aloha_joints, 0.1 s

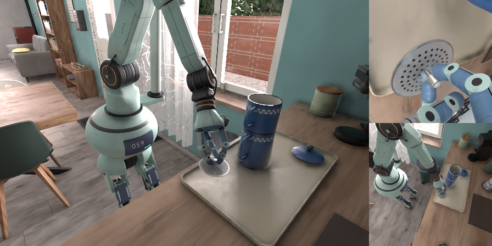R joints -16 20 130 -98 27 135, 483 24 74, 54 -30 -79, 70 -37 62, 24, tips 0 34 130, 13 4 148, -12 4 147. Torso joints 307. Base. Camera 788 -374 463, -65 59 -47, 67 74 1
[-0.271, 0.342, 2.264, -1.713, 0.475, 2.357, 0.17, 0.000, 0.034, 0.130, 0.013, 0.004, 0.148, -0.012, 0.004, 0.147, 0.307, 0.000, 0.000, 0.000]

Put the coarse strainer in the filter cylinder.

[-0.282, 0.211, 2.262, -1.463, 0.475, 2.039, 0.06, 0.000, 0.034, 0.130, -0.003, 0.001, 0.140, 0.005, 0.002, 0.139, 0.307, 0.000, 0.000, 0.000]
